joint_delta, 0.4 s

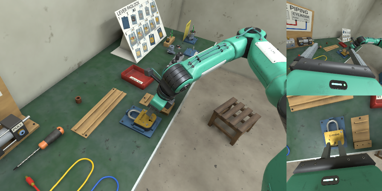R joints 51 84 -60 134 62 -79 -112, 448 -398 98, 32 -10 -94, -27 -96 1, 25. L joints 26 16 -7 133 -109 69 -6, 506 68 316, 42 -90 -7, -89 -43 15, 110. Torso joints 593. Base. Camera 410 115 675, 10 -71 -70, -97 -21 7

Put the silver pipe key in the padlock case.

R494499496499492506502475 L500500500499500500499500 B500500500
